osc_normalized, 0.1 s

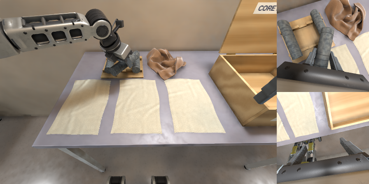R 278 -337 199, 0 0 -100, 0 -100 0, 110. L 560 57 96, 38 -27 -88, -58 -81 0, 41. Base. Head 0 49. Camera 119 0 400, 66 0 -75, 0 -100 0

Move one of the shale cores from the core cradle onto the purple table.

[0.000, 0.000, 0.000, 0.000, 0.000, 0.000, -1.00, -0.051, -0.019, 0.003, -0.006, -0.002, -0.091, 0.46, 0.000, 0.000, 0.000, 0.000, 0.000]
